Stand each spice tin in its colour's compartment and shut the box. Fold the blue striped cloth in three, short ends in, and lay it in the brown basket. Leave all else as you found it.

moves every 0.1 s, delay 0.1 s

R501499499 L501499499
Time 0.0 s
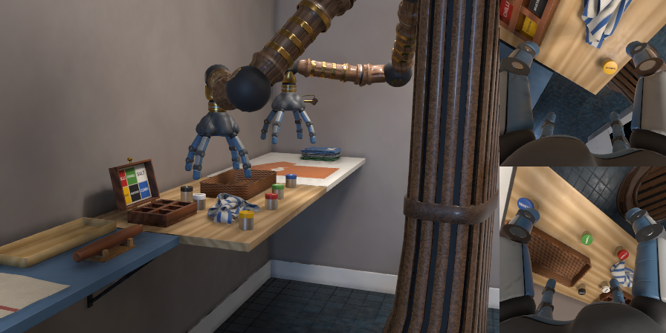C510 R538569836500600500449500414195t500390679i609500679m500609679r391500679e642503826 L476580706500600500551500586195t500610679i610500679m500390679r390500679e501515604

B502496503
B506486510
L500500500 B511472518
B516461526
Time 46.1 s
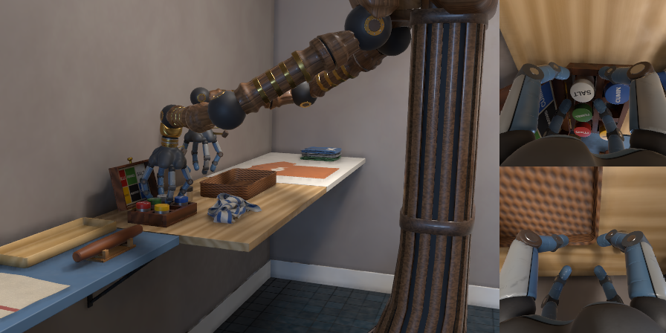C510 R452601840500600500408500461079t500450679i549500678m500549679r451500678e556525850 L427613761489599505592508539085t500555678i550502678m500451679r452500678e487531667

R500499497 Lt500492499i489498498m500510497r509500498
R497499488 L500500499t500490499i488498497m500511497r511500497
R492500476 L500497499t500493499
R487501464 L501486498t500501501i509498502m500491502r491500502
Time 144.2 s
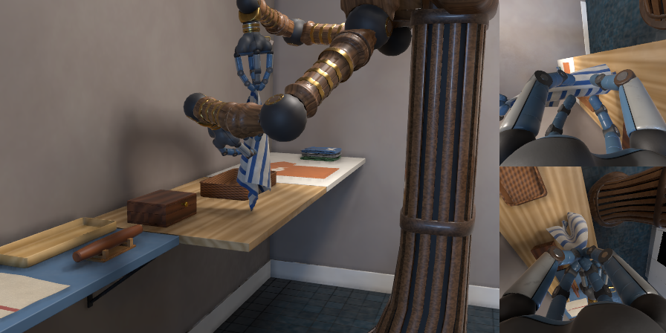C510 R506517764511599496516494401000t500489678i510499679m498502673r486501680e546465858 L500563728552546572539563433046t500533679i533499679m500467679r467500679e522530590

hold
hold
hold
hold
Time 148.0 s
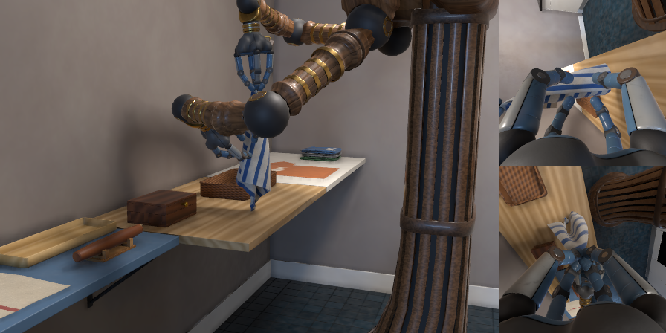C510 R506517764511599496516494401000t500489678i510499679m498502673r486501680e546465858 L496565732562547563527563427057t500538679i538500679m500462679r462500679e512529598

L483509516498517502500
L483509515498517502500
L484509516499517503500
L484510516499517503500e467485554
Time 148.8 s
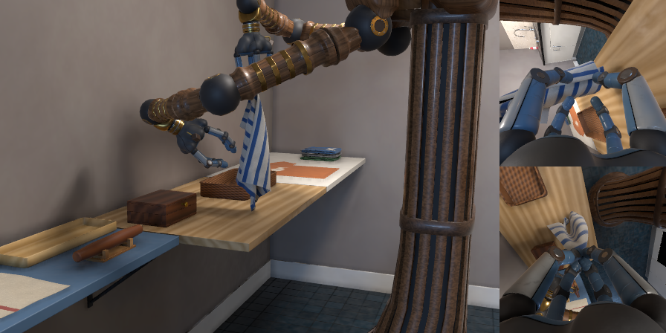C510 R506517764511599496516494401000t500489678i510499679m498502673r486501680e546465858 L480574744582552523483561422057t500539679i539500679m500462679r462500679e483519641

L493504507499508502500
L498502503499504502500
hold
L501500499
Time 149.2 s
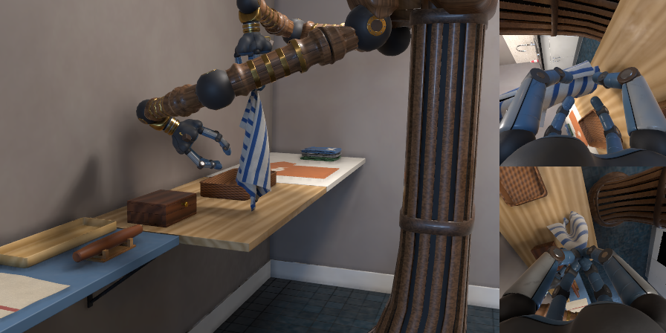C510 R507517764511599496516494401000t500489678i510499679m498502673r486501680e546465858 L477576746583554513474560424057t500539679i539500679m500462679r462500679e480516654

hold
hold
hold
hold
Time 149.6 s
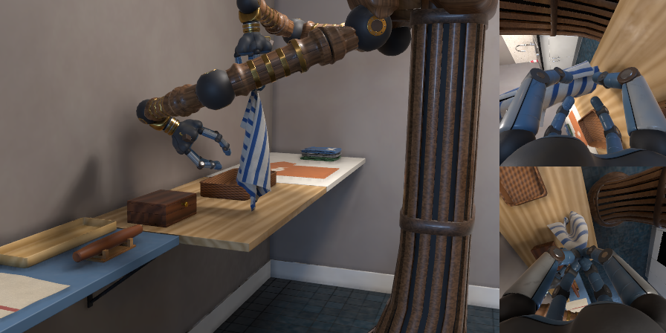C510 R506517764511599496516494401000t500489678i510499679m498502673r486501680e546465858 L477576746583554513474559424057t500539679i539500679m500462679r462500679e480516654

L512505502
L522511504e504508499
L527514505e505510498
L525513504e505511499
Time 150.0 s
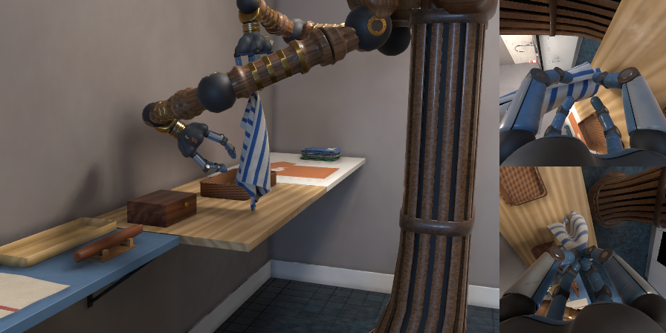C510 R507517764511599496516494401000t500489678i510499679m498502673r486501680e546465858 L483580747583554513474559424057t500539679i539500679m500462679r462500679e481518653

L521511503e505510499
L516508502e503507500
L515508501
L515508500
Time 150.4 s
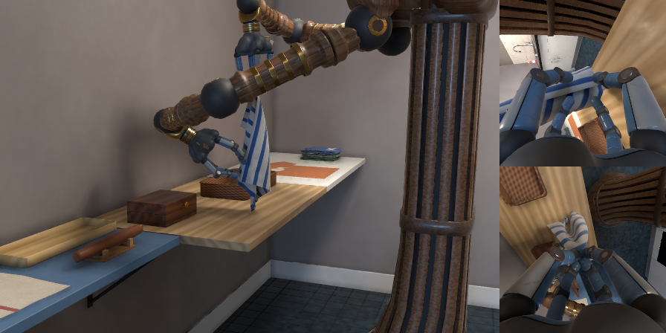C510 R507517764511599496516494401000t500489678i510499679m498502673r486501680e546465858 L491585749583554513474559424057t500539679i539500679m500462679r462500679e483522650

L514507499
L513506499
L509503500
hold
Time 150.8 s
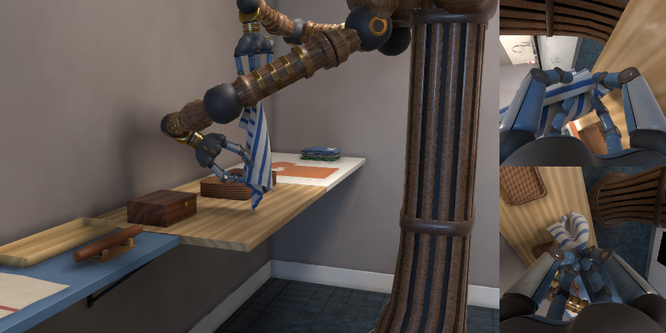C510 R507517764511599496516494401000t500489678i510499679m498502673r486501680e546465858 L497588748583554513474559424057t500539679i539500679m500462679r462500679e485525648

hold
hold
hold
hold
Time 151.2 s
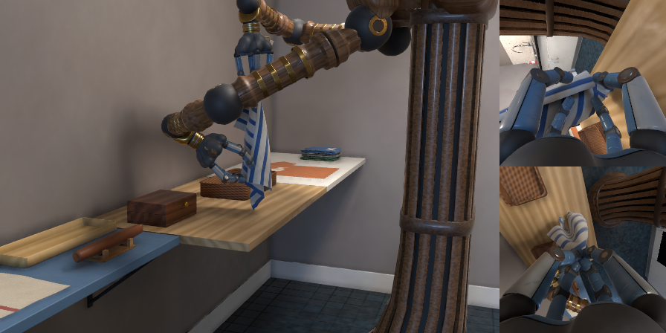C510 R506517764511599496516494401000t500489678i510499679m498502673r486501680e546465858 L497588749583554514474559424057t500539679i539500679m500462679r462500679e485526648

hold
hold
hold
hold
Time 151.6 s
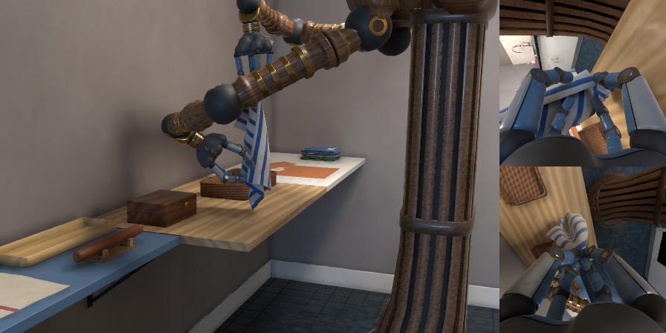C510 R507517764511599496516494401000t500489678i510499679m498502673r486501680e546465858 L497588749583554514474559424057t500539679i539500679m500462679r462500679e485526648

hold
hold
hold
hold
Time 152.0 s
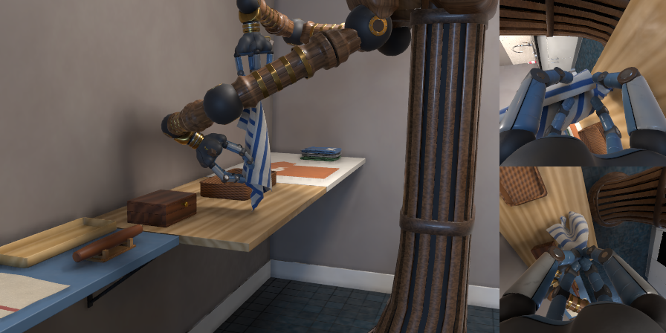C510 R507517764511599496516494401000t500489678i510499679m498502673r486501680e546465858 L497588749583554514474559424057t500539679i539500679m500462679r462500679e485526648

hold
hold
hold
hold
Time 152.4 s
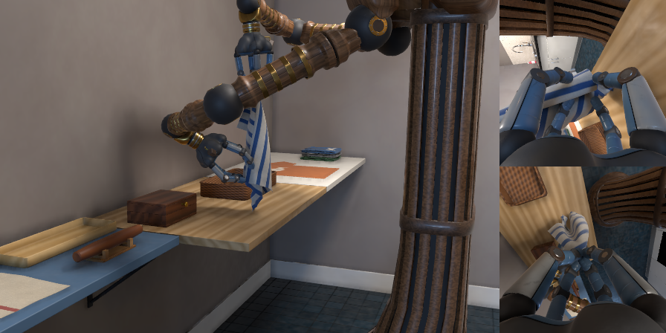C510 R507517764511599496516494401000t500489678i510499679m498502673r486501680e546465858 L497588749583554514474559424057t500539679i539500679m500462679r462500679e485526648

hold
hold
hold
hold
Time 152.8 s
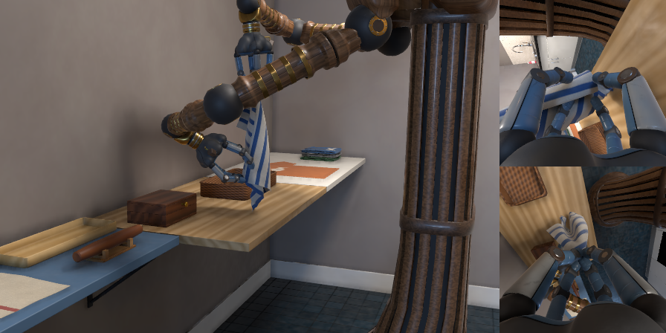C510 R507517764511599496516494401000t500489678i510499679m498502673r486501680e546465858 L497588749583554514474559424057t500539679i539500679m500462679r462500679e485526648

hold
hold
hold
hold
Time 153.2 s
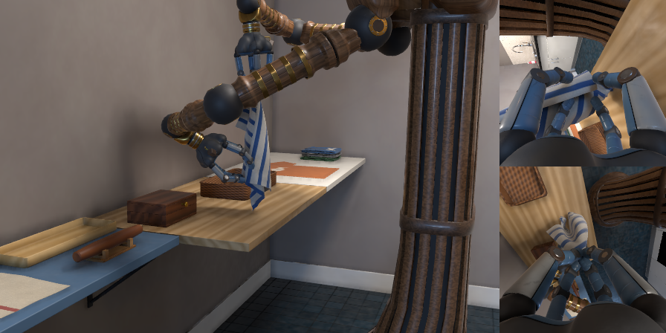C510 R507517764511599496516494401000t500489678i510499679m498502673r486501680e546465858 L497588749583554514474559424057t500539679i539500679m500462679r462500679e485526648

hold
hold
hold
hold
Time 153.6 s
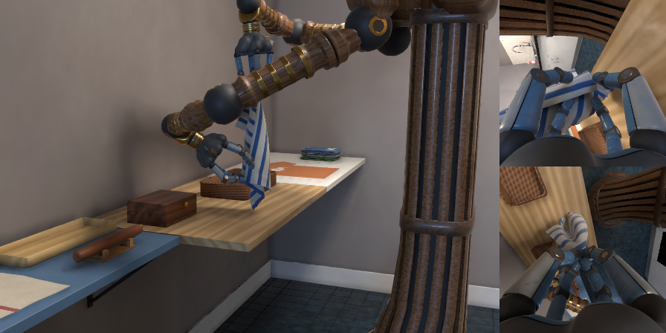C510 R507517764511599496516494401000t500489678i510499679m498502673r486501680e546465858 L497588749583554514474559424057t500539679i539500679m500462679r462500679e485526648

hold
hold
hold
hold
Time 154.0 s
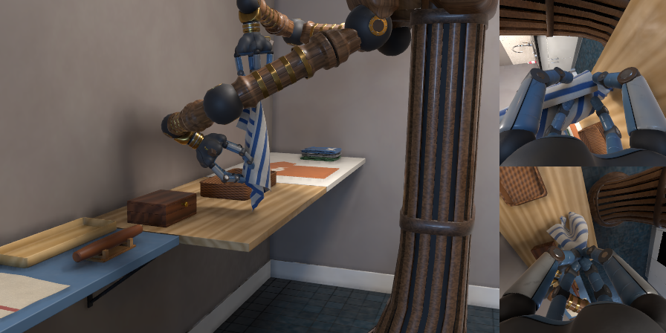C510 R507517764511599496516494401000t500489678i510499679m498502673r486501680e546465858 L497588749583554514474559424057t500539679i539500679m500462679r462500679e485526648

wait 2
Lt500498500i499500500m500502500r501500500
L503499500t500495500i496500500m500505500r505500500
hold
L503500499t500495500i495500500m500505500r505500500
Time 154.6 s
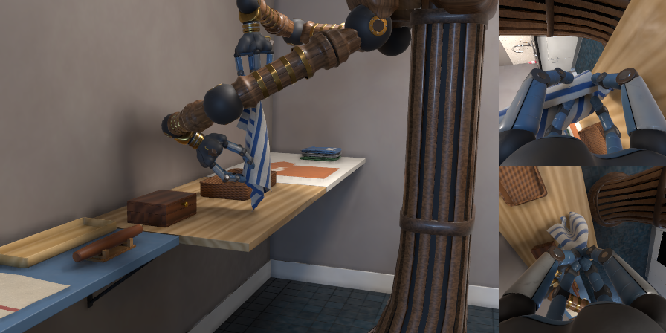C510 R507517764511599496516494401000t500489678i510499679m498502673r486501680e546465858 L497588749583554513474559424051t500535679i537500679m500465679r464500679e485526648

L503500499t500495500i495500500m500505500r505500500
L503499500t500495500i495500500m500505500r505500500
L503499500t500495500i495500500m500506500r505500500
Lt500495500i495500500m500506500r505500500
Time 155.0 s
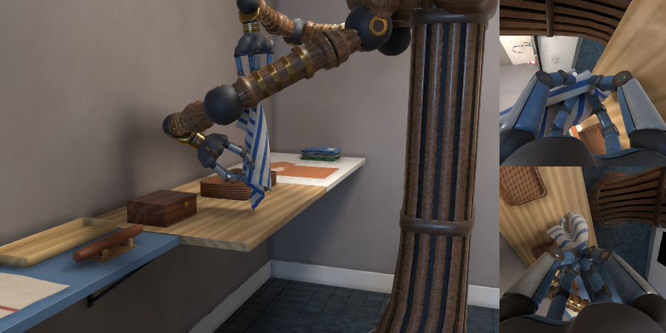C510 R507517764511599496516494401000t500489678i510499679m498502673r486501680e546465858 L498588749583554514474559424039t500529679i531500679m500470679r470500679e485526648

L503499499t500495500i495500500m500506500r505500500
Lt500495500i495500500m500506500r505500500
L502499500t500495500i495500500m500506500r505500500
Lt500495500i495500500m500506500r505500500
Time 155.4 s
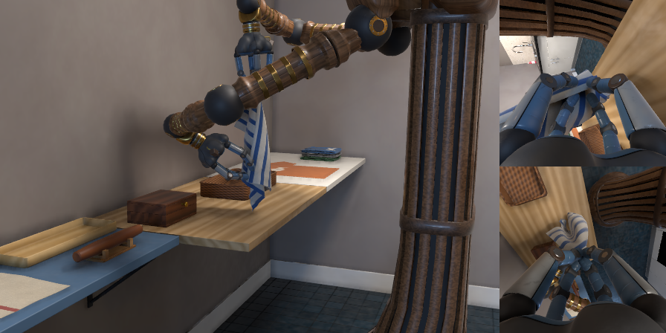C510 R507517764511599496516494401000t500489678i510499679m498502673r486501680e546465858 L498588748583554514474559424025t500523679i525500679m500477679r476500679e485526647

Lt500495500i495500500m500506499r505500500
Lt500495500i495500500m500506499r506500500
Lt500495500i494500500m500506500r506500500
Lt500495500i494500500m500505500r506500500
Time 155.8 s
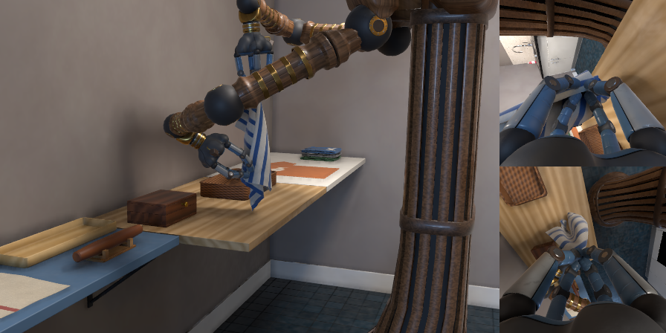C510 R507517764511599496516494401000t500489678i510499679m498502673r486501680e546465858 L498588748583554514474559424012t500516679i519500679m500485679r482500679e485526647

Lt500495500i494500500m500506500r506500500
Lt500495499i494500499m500506499r506500499
Lt500494499i493500499m500507499r508501499
Lt500493499i492499499m500509501r509501499
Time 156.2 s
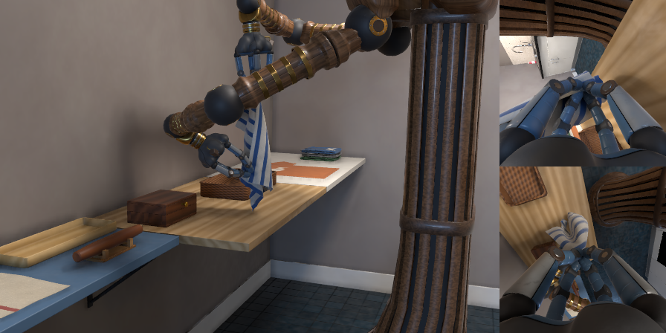C510 R507517764511599496516494401000t500489678i510499679m498502673r486501680e546465858 L498588748583554514474559424004t500512680i515501680m500488680r486499681e485526647

Lt500493499i491499498m500509500r504501498
Lt500497498i488499499m500510497
Lt500494497i489499497r510502496
Lt500484491i477498484m501526486r528502487
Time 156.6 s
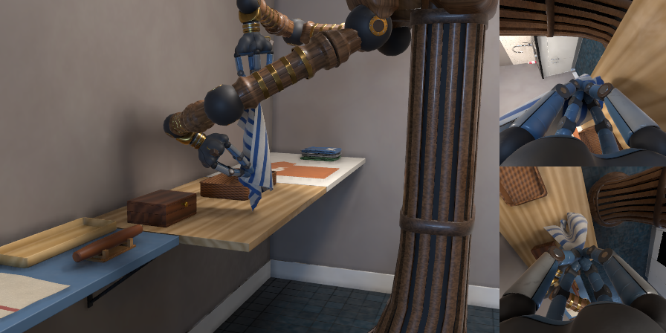C510 R507517764511599496516494401000t500489678i510499679m498502673r486501680e546465858 L498588748583554514474559424001t500510681i512502684m498489684r485498682e485526647

Lt500473483i463498470m502542473r542502474
Lt500467476i453498459m502552460r551502461
Li454498461
hold
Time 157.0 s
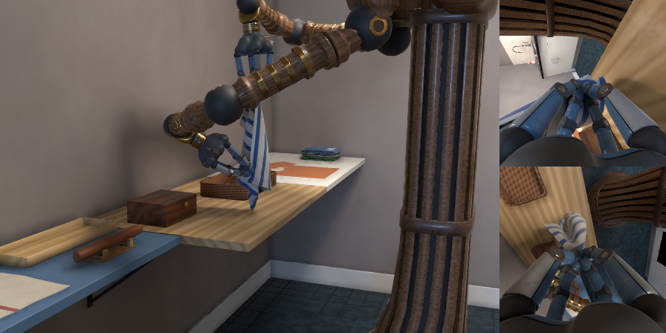C510 R507517764511599496516494401000t500489678i510499679m498502673r486501680e546465858 L498588748583554514474559424000t500509680i512502682m499491683r488498683e485526647

hold
hold
hold
hold
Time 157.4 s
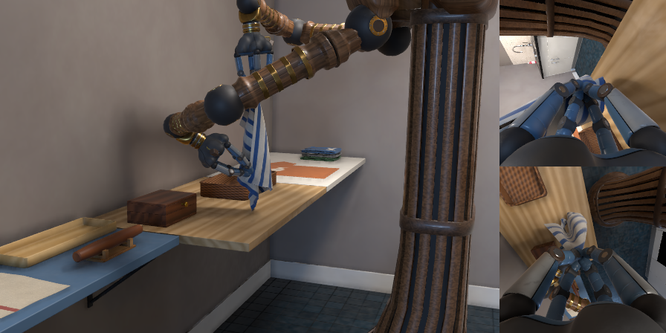C510 R507517764511599496516494401000t500489678i510499679m498502673r486501680e546465858 L498588748583554513474559424000t500509680i512502682m499491683r488498683e485526647

hold
hold
hold
hold
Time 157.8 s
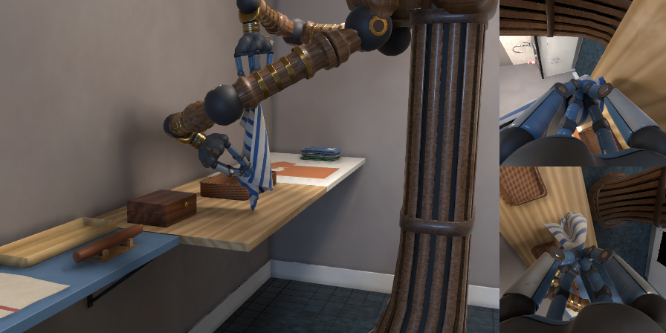C510 R507517764511599496516494401000t500489678i510499679m498502673r486501680e546465858 L498588748583554513474559424000t500509680i512502682m499491683r488498683e485526647

hold
hold
hold
hold
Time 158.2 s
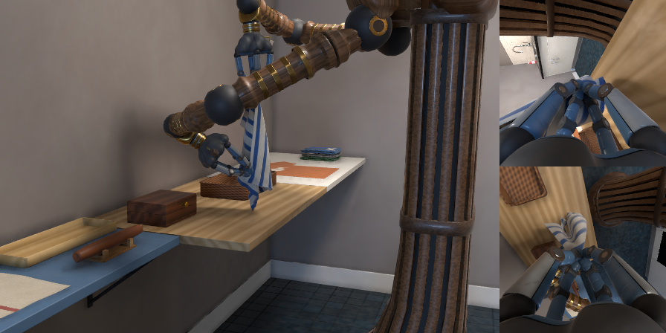C510 R507517764511599496516494401000t500489678i510499679m498502673r486501680e546465858 L498588748583554513474559424000t500509680i512502682m499491683r488498683e485526647

hold
hold
hold
L497499496
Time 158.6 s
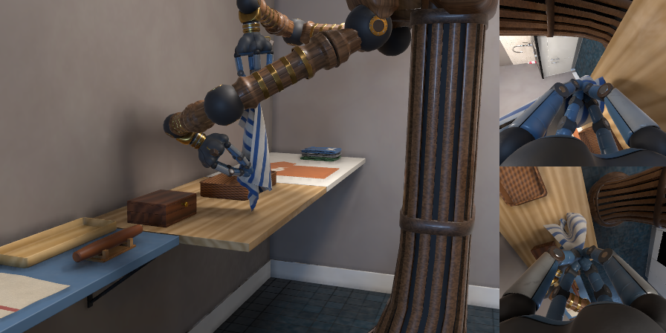C510 R507517764511599496516494401000t500489678i510499679m498502673r486501680e546465858 L498588748583554513474559424000t500509680i512502682m499491683r488498683e485526647

L492498493e497495502
L491497492e497495502
L493497493e498496502
L496498496
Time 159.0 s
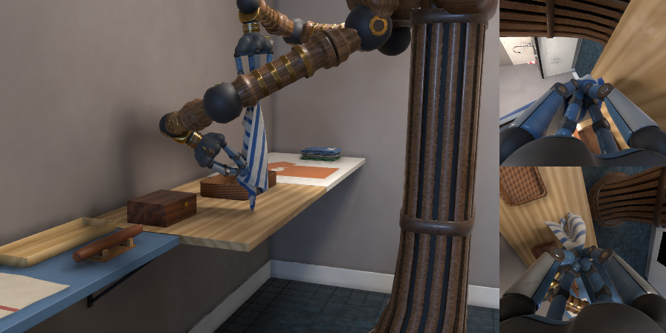C510 R506517764511599496516494401000t500489678i510499679m498502673r486501680e546465858 L495587746583554514474559424000t500509680i512502682m499491683r488498683e485525646

hold
hold
hold
hold
